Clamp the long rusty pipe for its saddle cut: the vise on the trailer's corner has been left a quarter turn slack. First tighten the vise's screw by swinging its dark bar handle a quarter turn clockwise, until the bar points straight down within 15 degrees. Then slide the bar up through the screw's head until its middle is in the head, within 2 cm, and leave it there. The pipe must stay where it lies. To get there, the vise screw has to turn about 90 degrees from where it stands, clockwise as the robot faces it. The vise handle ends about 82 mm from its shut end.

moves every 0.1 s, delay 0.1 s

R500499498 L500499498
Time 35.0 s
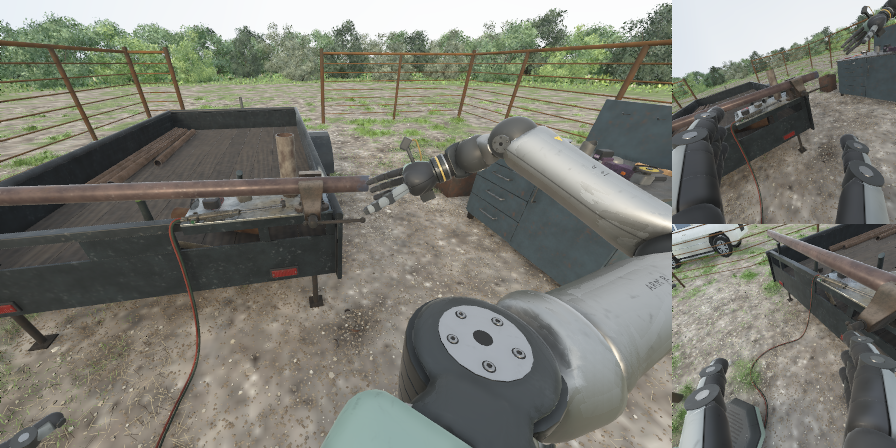C532 R526569388415551512521512597126t500425645i523574647m500574647r477574647e613551308 L403580283523508597591535476126t500576645i523426647m500426647r477426647e406614153

R500501502501500498500t500503500i500496500m500496500r500496500
R501504509502499494500t500507500i500493500m500493500r500493500
R501508517504498489500t500510500i500490500m500490500r500490500
R500510523506498486500t500511500i500490500m500490500r500490500
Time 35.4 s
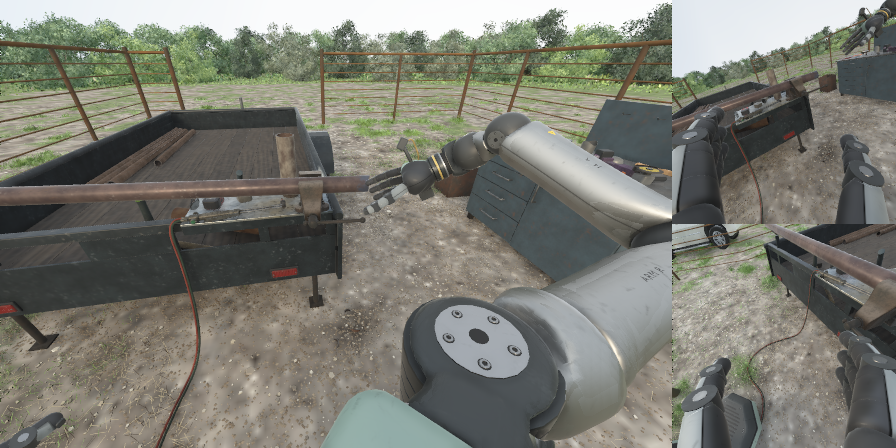C532 R526570391418555512520509598121t500429645i523568647m500568647r477568647e612549310 L403580283523508597591535476126t500576645i523426647m500426647r477426647e405614153

R499512526507498484500t500509499i500490499m500490499r500490499
R499513526507498484500t500507499i500490499m500490499r500490499
R499514526507498484500t500506500i500489500m500489500r500489500
R498513526508498484500t500506500i500489500m500489500r500489500
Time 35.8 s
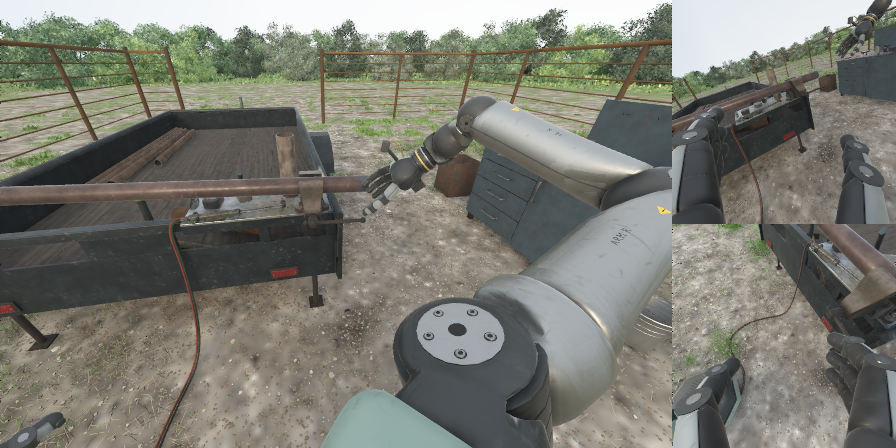C532 R526577403432572516517495598098t500440645i523555646m500555646r477555646e605537320 L403580283523508597591534476126t500576645i523426647m500426647r477426647e406614152

R497514526509498484500t500507500i500489500m500489500r500489500
R496515526509498484500t500509500i500495500m500495500r500495500
R495516525510498485500t500509500i500495500m500495500r500495500
R495518525511498486500t500510500i500496500m500496500r500496500
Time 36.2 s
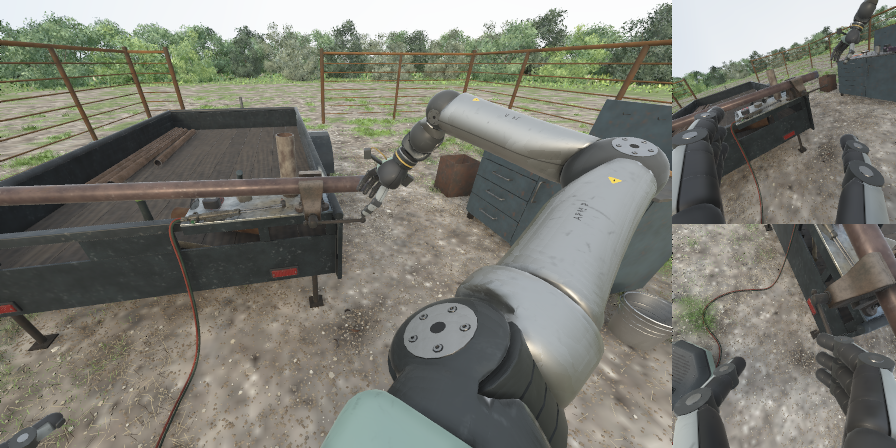C532 R525584416451584523510479597080t500447645i523545646m500545646r477545646e596531331 L403580283523508597591534476126t500576645i523426647m500426647r477426647e406614152

R495519526511498486500t500503500i500499500m500499500r500499500
R494520526512499486500t500505500i500495500m500495500r500495500
R493522526513499487500t500499499i500499500m500499500r500499500
R492524526514499488500t500503499
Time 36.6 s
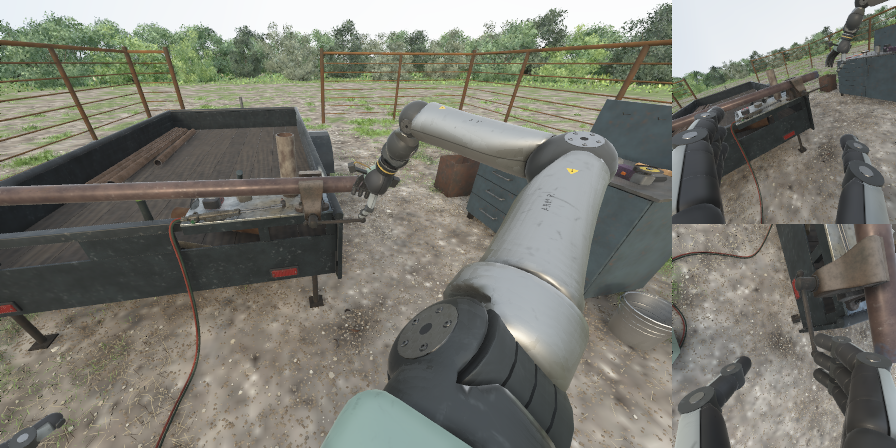C532 R523593428468588536500462592070t500453645i523541647m500541647r477541647e588531339 L403580283523508597591534476126t500576645i523426647m500426647r477426647e406614152

R493528526514500489500t500504500
R493531526515501490500t500509500i500496500m500496500r500496500
R493531524515502491500t500502500i500501500m500501500r500501500
R494529521514502493500t500501500i500501500m500501500r500501500
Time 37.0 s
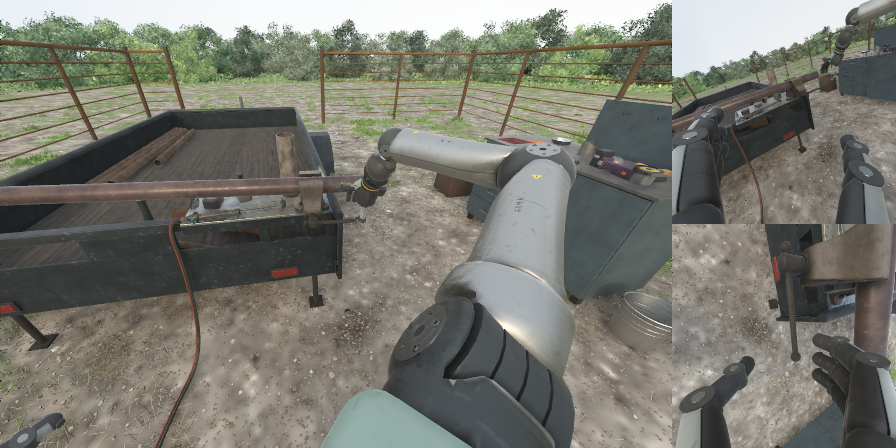C532 R520606440482583553492445583064t500458645i523540647m500540647r477540647e583537346 L403580283523508597591534476126t500576645i523426647m500426647r477426647e406614152

R496524516511502496500
R498518511508502498500
R499509506505502499500
R499503501503501500500
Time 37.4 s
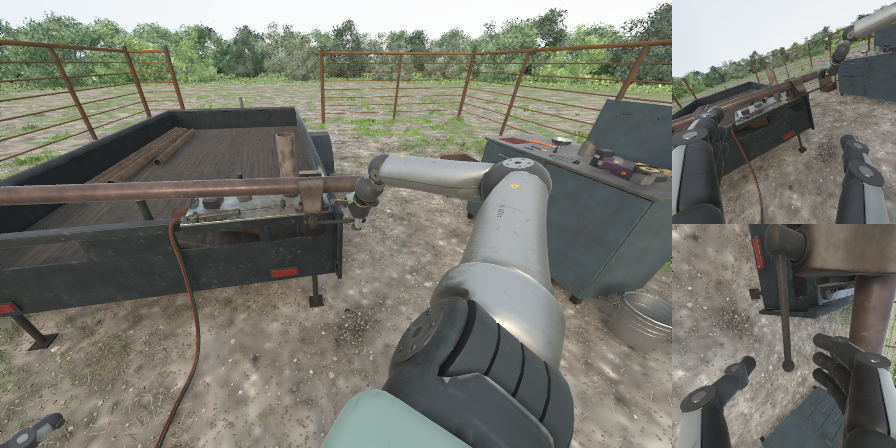C532 R519616448488575565490434575066t500458645i523541646m500541646r477541646e580544349 L403580283523508597591534476126t500576645i523426647m500426647r477426647e406614152

hold
hold
hold
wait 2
R500497497
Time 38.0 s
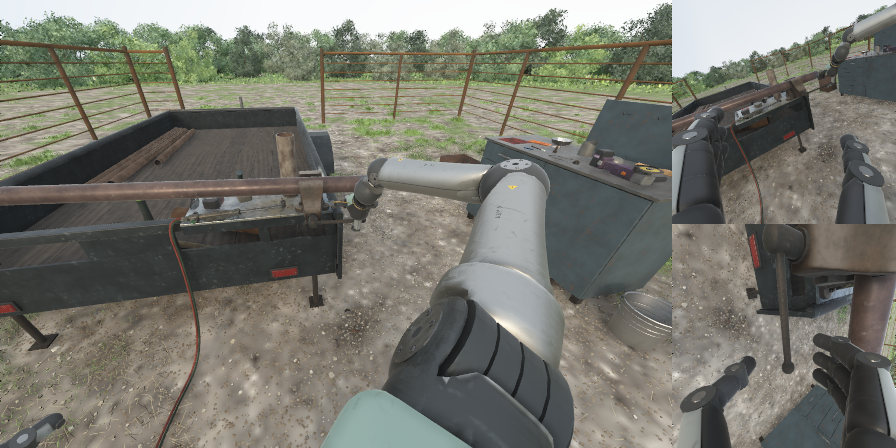C532 R519617448489574566491433574066t500458645i523541646m500541646r477541646e580545350 L403580283523508597591534476126t500576645i523426647m500426647r477426647e406614152

hold
hold
hold
R501499500i500499500m500499500r500499500
R501503505t500504500i500496500m500496500r500496500
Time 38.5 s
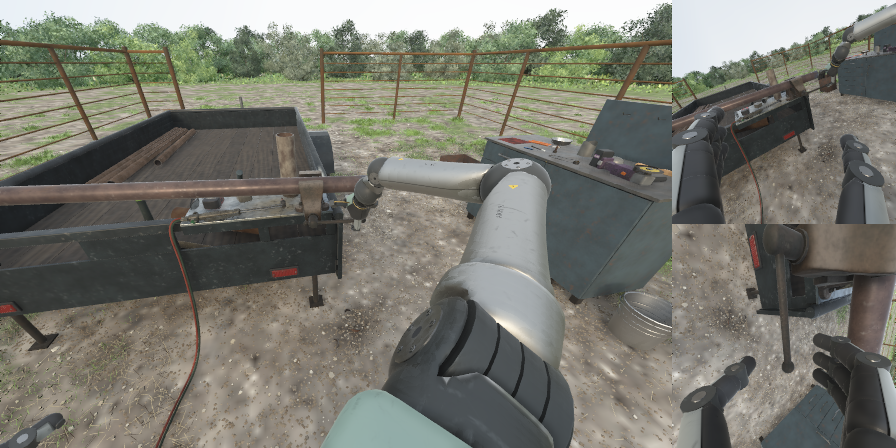C532 R519616448489574566491433574066t500458645i523541646m500541646r477541646e580544350 L403580283523508597591534476126t500576645i523426647m500426647r477426647e406614152

R501508510t500507500i500493500m500493500r500493500
R501514516t500511500i500490500m500490500r500490500
R500518519t500512500i500489500m500489500r500489500
R499517516t500503500i500498500m500498500r500498500
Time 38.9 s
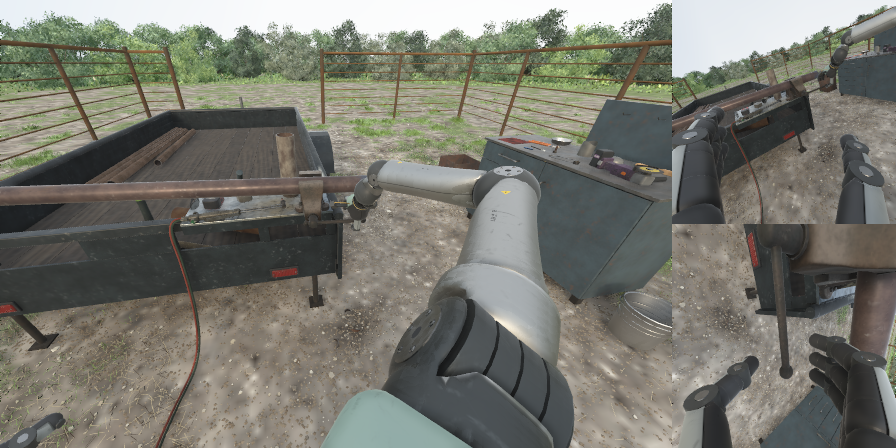C532 R519620453488574566491433574054t500463645i523535647m500535647r477535647e578550352 L403580283523508597591534476126t500576645i523426647m500426647r477426647e406614152

R499512512t500512497i500494499m500494499r500494499
R500508507t500502500i500498500m500498500r500498500
R500505504t500502500i500499500m500499500r500499500
Rt500510498i500494499m500494499r500494499
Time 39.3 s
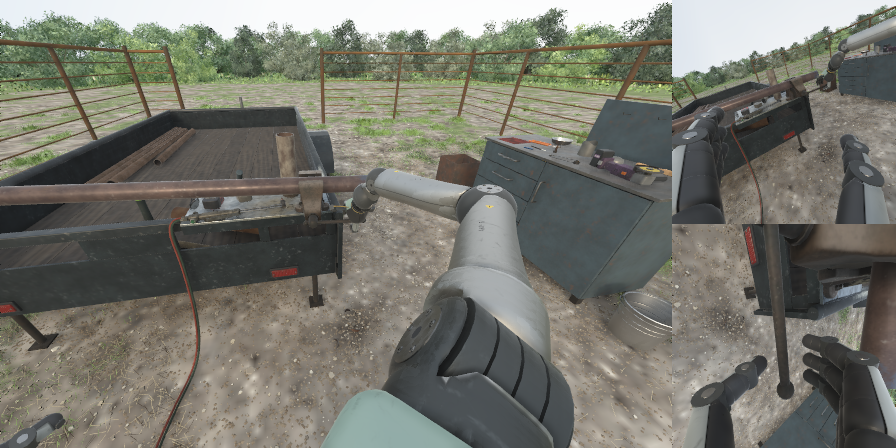C532 R518627459489574566491433574038t500473644i523528646m500528646r477528646e574558354 L403580283523508597591534476126t500576645i523426647m500426647r477426647e406614152

Rt500500501i500499500m500499500r500499500
Rt500502500i500499500m500499500r500499500
Rt500496501i500500501m500500501r500500501
Rt500501501
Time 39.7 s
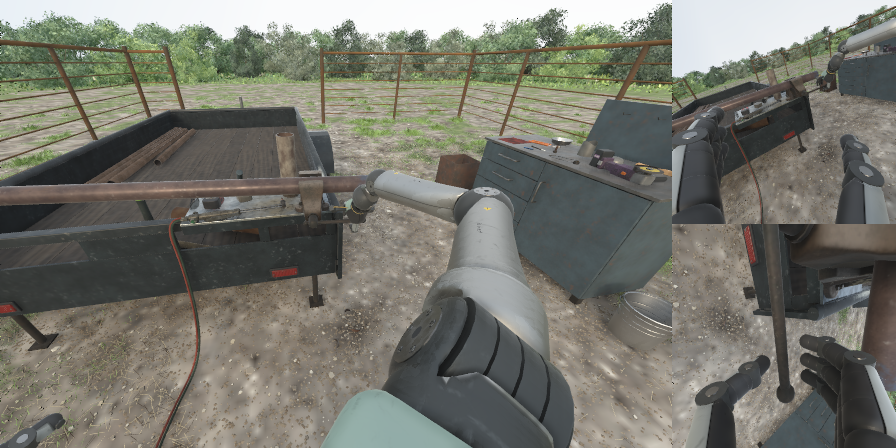C532 R518627459489574566491433574035t500474644i523526646m500526646r477526646e573560354 L403580283523508597591534476126t500576645i523426647m500426647r477426647e406614152

R500499499t500504500i500496500m500496500r500496500
R500500500t500504500i500495500m500495500r500495500
Rt500505500i500495500m500495500r500495500
Rt500505500i500495500m500495500r500495500
Ri500495500m500495500r500495500
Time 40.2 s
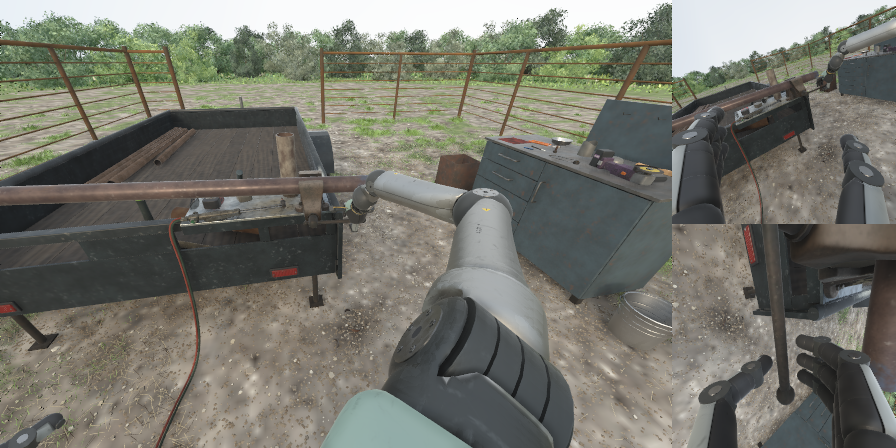C532 R518628460489574566491433574026t500478645i523522647m500522647r477522647e573560355 L403580283523508597591534476126t500576645i523426647m500426647r477426647e406614152

Rt500505500i500495500m500495500r500495500
Rt500505500i500495500m500495500r500495500
Ri500495500m500495500r500495500
R501504498500500504500t500499500i500495500m500495500r500495500
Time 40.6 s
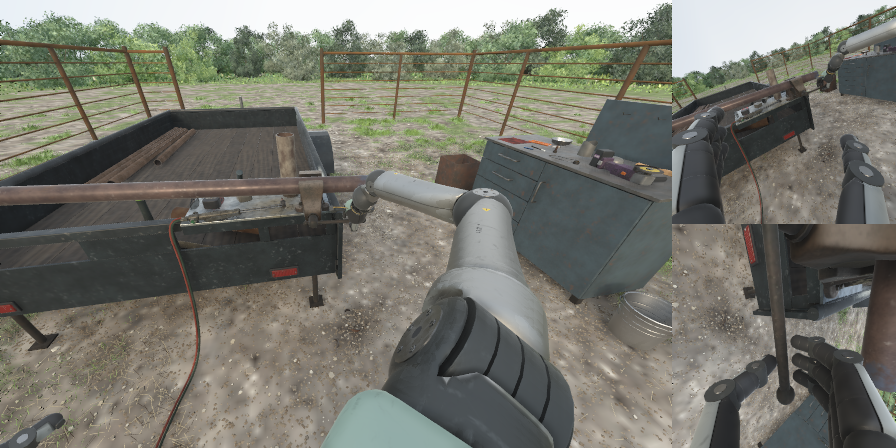C532 R518628460489574566491433574015t500483645i523516647m500516647r477516647e573560355 L403580283523508597591534476126t500576645i523426647m500426647r477426647e406614152

R500510499500501509500t500499500i500495500m500495500r500495500
R500517499501501513500i500495500m500495500r500499500
R499521498501501517500i500495500m500494500
R497523497500501519500t500501500i500499500m500499500r500499500
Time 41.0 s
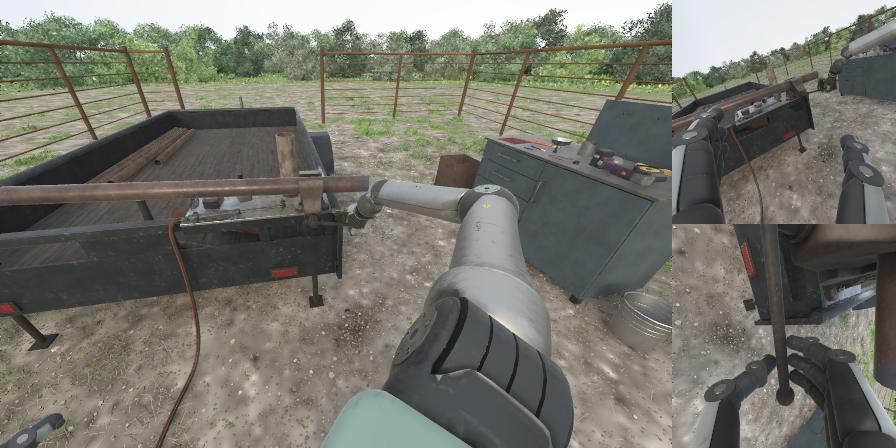C532 R517634460479571567502432573012t500482645i523511647m500511647r477512647e575558354 L403580283523508597591534476126t500576645i523426647m500426647r477426647e406614152

R495523497500501519500t500511496i500496498m500496498r500494498
R492523497501502519500t500520491i500491495m500491495r500489496
R490522496500502519500t500525487i500487493m500487493r500487494
R488521496500502519500t500523488i500487494m500487494
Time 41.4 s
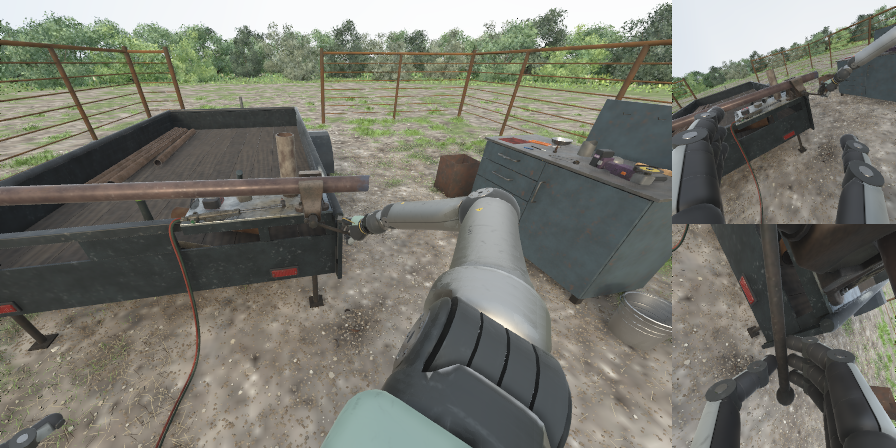C532 R514644460461563568523436573008t500485644i523510646m500511647r477511646e575559353 L403580283523508597591534476126t500576645i523426647m500426647r477426647e406614152

R487520496500502520500m500486494r500487494
R485519495500502519500t500522489
R483518495499503519500
R481516495499503519500
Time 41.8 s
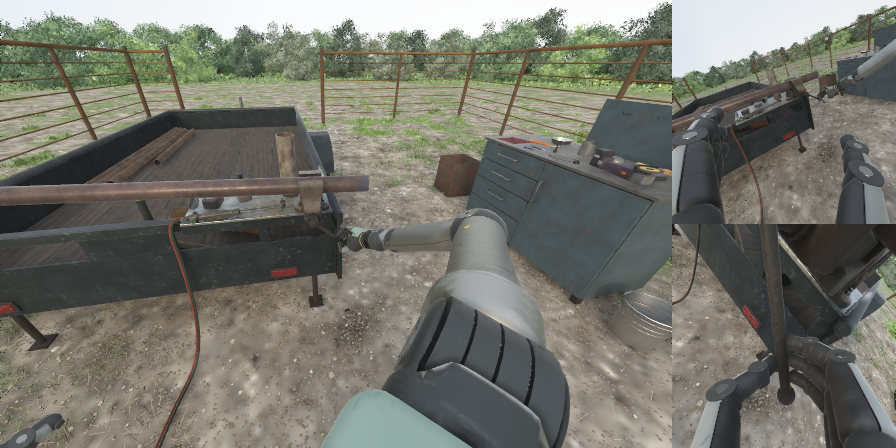C532 R508653459447550569543446572007t500486644i523510646m500510646r477511646e573570353 L403580283523508597591534476126t500576645i523426647m500426647r477426647e406614152

R480515495499503519500
R479513495499503519500
R478511494498503519500
R476509494498503519500
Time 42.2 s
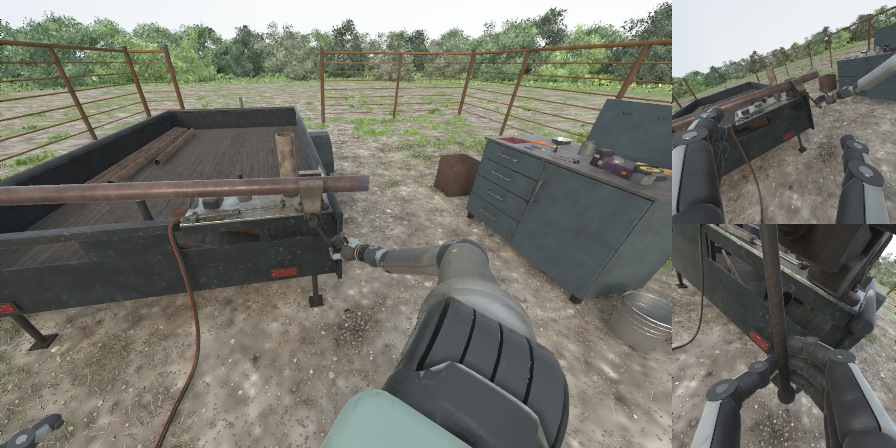C532 R500660458438535570559462571007t500486644i523510646m500511647r477511647e569586351 L403580283523508597591534476126t500576645i523426647m500426647r477426647e406613152

R475508494498503519500e479541487
R474506494498503519500t500521490i500486494m500485493r500485493e476540485
R475504494497504518500e475537485
R477502494497503516500e476530487
